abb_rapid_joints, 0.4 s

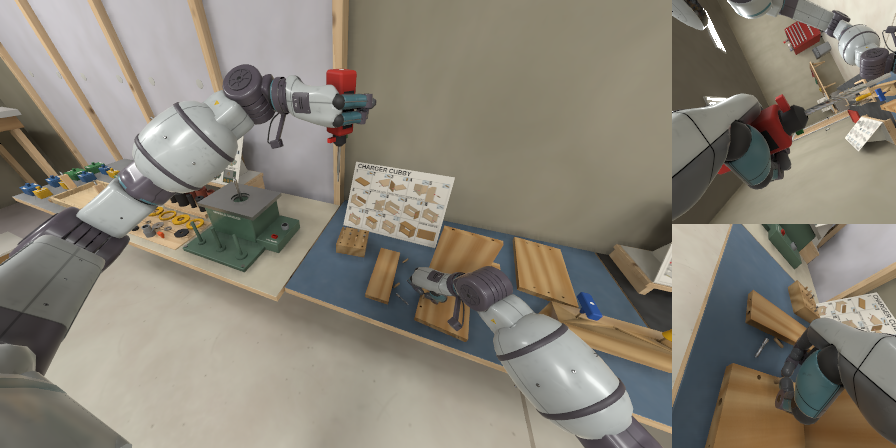R joints 54 34 -43 106 -139 60 158, 718 -78 807, 32 -11 -94, 46 89 5, 0, tips 24 46 134, 27 68 136, 9 56 79. L joints 80 58 -34 108 -37 49 46, 698 150 1351, 70 -71 -4, 70 70 -11, 0, tips 13 -55 141, 27 -38 131, 8 -43 97. Torso joints 473. Base. Head 22 38. Camera 200 32 1447, 73 29 -62, 37 -93 0
T_ROB_R: MoveAbsJ [54.3,34.4,-43.4,106.2,-138.6,60.1,158.1], vmax, fine, tool0;
T_ROB_R: g_MoveTo 0.0;
T_ROB_R: Set_thumb [23.6,45.8,133.7];
T_ROB_R: Set_index [27.4,67.8,135.7];
T_ROB_R: Set_middle [8.7,55.5,78.5];
T_ROB_L: MoveAbsJ [80.0,57.5,-33.5,108.3,-36.6,49.4,46.2], vmax, fine, tool0;
T_ROB_L: g_MoveTo 0.0;
T_ROB_L: Set_thumb [13.4,-55.5,141.0];
T_ROB_L: Set_index [27.4,-38.3,131.1];
T_ROB_L: Set_middle [7.6,-42.9,96.7];
Set_torso [473.2];
Set_base [0.0,0.0,0.0];
Set_head [21.6,38.1];

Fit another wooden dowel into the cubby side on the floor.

T_ROB_R: MoveAbsJ [54.2,34.4,-43.4,106.2,-138.7,60.0,158.0], vmax, fine, tool0;
T_ROB_R: g_MoveTo 3.0;
T_ROB_R: Set_thumb [23.5,38.9,133.5];
T_ROB_R: Set_index [26.4,74.8,135.6];
T_ROB_R: Set_middle [8.7,55.5,79.5];
T_ROB_L: MoveAbsJ [80.4,57.6,-33.8,108.3,-36.8,49.5,46.7], vmax, fine, tool0;
T_ROB_L: Set_thumb [17.9,-76.1,132.1];
T_ROB_L: Set_index [26.8,-34.6,127.8];
T_ROB_L: Set_middle [8.5,-38.5,92.6];
